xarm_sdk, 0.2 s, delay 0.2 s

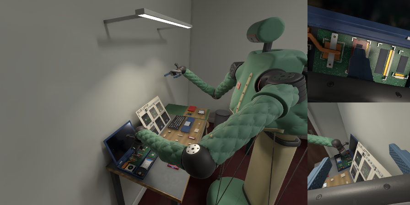R 636 -442 474, 62 77 -14, 78 -63 2, 110. L 871 150 31, 30 -11 -95, -32 -95 0, 0. Base. Camera 584 939 771, 15 -91 -38, -99 -14 -6
right.set_servo_cartesian([635.5, -442.4, 473.9, 171.9, -81.7, 59.1])
right.set_gripper_position(850)
left.set_servo_cartesian([871.4, 149.8, 31.1, 179.7, -18.3, -18.7])
left.set_gripper_position(0)
base.move(0.0, 0.0, 0.0)

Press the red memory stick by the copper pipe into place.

right.set_servo_cartesian([634.3, -442.0, 474.7, 171.2, -81.7, 59.8])
left.set_servo_cartesian([870.8, 151.4, 18.4, 179.7, -18.3, -18.7])
base.move(0.1, -0.1, 0.0)
